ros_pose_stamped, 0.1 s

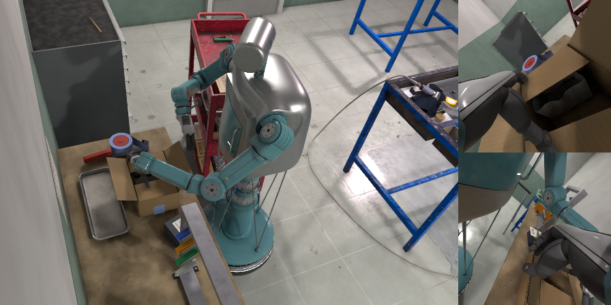R 285 -56 203, -1 18 -98, 5 98 18, 30, tips 15 24 125, 21 69 125, 4 69 125. L 510 0 116, 1 0 -100, -28 96 -1, 96, tips 16 37 106, 21 -129 107, 4 -131 108. Base. Camera 601 1145 1526, -27 -62 -73, -95 28 11
right_pose: {position: {x: 0.2850, y: -0.0562, z: 0.2027}, orientation: {x: -0.023, y: -0.996, z: -0.088, w: 0.006}}
right_gripper: {position: 0.0298}
right_thumb: {thumb_x: 0.0151, thumb_y: 0.0244, thumb_z: 0.1246}
right_index: {index_x: 0.0212, index_y: 0.0695, index_z: 0.1255}
right_middle: {middle_x: 0.0042, middle_y: 0.0691, middle_z: 0.1255}
left_pose: {position: {x: 0.5101, y: -0.0005, z: 0.1163}, orientation: {x: -0.143, y: 0.990, z: -0.002, w: 0.003}}
left_gripper: {position: 0.0960}
left_thumb: {thumb_x: 0.0157, thumb_y: 0.0366, thumb_z: 0.1060}
left_index: {index_x: 0.0211, index_y: -0.1295, index_z: 0.1067}
left_middle: {middle_x: 0.0037, middle_y: -0.1312, middle_z: 0.1076}
base: {forward: 0.0000, left: 0.0000, turn_left: 0.000}

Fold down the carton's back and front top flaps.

right_pose: {position: {x: 0.2772, y: -0.0551, z: 0.1747}, orientation: {x: 0.009, y: -0.996, z: -0.087, w: -0.001}}
right_gripper: {position: 0.0300}
right_thumb: {thumb_x: 0.0151, thumb_y: 0.0248, thumb_z: 0.1240}
right_index: {index_x: 0.0212, index_y: 0.0698, index_z: 0.1255}
right_middle: {middle_x: 0.0042, middle_y: 0.0686, middle_z: 0.1250}
left_pose: {position: {x: 0.5087, y: 0.0005, z: 0.1104}, orientation: {x: -0.141, y: 0.990, z: 0.007, w: -0.001}}
left_thumb: {thumb_x: 0.0149, thumb_y: 0.0347, thumb_z: 0.1078}
left_index: {index_x: 0.0211, index_y: -0.1298, index_z: 0.1072}
left_middle: {middle_x: 0.0047, middle_y: -0.1265, middle_z: 0.1112}
